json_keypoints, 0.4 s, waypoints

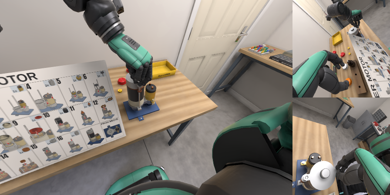R 380 -120 215, 0 0 -100, -62 -79 0, 2, tips 14 37 124, 24 54 126, 6 54 125, -10 42 56, -22 42 51. L 495 213 338, 1 0 -100, -18 98 0, 41, tips 15 -19 124, 24 -75 126, 6 -75 126, -10 -40 66, -21 -39 59. Base. Camera 137 -33 420, 60 -30 -75, -39 -92 5
{"right": {"points": [380.2, -120.5, 334.9, 386.6, -111.8, 214.9, 373.2, -128.9, 214.9], "thumb": [14.5, 37.2, 124.4], "index": [24.3, 54.4, 125.7], "middle": [5.6, 53.5, 124.7], "ring": [-10.1, 41.9, 56.1], "little": [-21.9, 41.8, 51.2]}, "left": {"points": [493.3, 212.6, 457.5, 489.0, 242.9, 337.6, 500.2, 182.9, 337.5], "thumb": [15.0, -19.0, 124.2], "index": [23.7, -75.0, 125.6], "middle": [6.2, -75.0, 125.6], "ring": [-9.8, -40.4, 66.2], "little": [-21.0, -39.2, 59.2]}, "base": [0.0, 0.0, 0.000]}

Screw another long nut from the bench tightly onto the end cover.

{"right": {"points": [379.3, -121.1, 338.5, 379.5, -104.1, 218.6, 377.3, -136.5, 218.4], "thumb": [14.4, 31.2, 124.4], "index": [24.4, 62.0, 124.8], "middle": [5.6, 60.6, 124.6], "ring": [-10.1, 40.7, 58.0], "little": [-21.3, 41.6, 51.5]}, "left": {"points": [493.5, 212.2, 457.4, 489.2, 242.5, 337.4, 500.3, 182.5, 337.4], "thumb": [15.0, -18.7, 124.2], "index": [23.6, -75.3, 125.6], "middle": [6.2, -75.3, 125.5], "ring": [-9.9, -40.6, 66.3], "little": [-21.5, -39.5, 58.9]}, "base": [-0.1, -0.1, 0.000]}
